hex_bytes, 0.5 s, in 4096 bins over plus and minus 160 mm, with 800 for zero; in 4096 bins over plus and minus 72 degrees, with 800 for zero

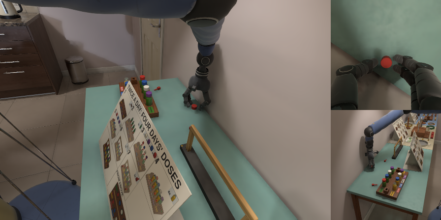R 193 521 711, 0 100 0, -82 0 57, 40, tips 0 -32 176, 15 30 178, -15 31 178. Camera 543, 4 62 78, 100 -6 0

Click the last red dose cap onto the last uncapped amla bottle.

8097FB81B800800800F4A8008907FA8007817FC8007807F2
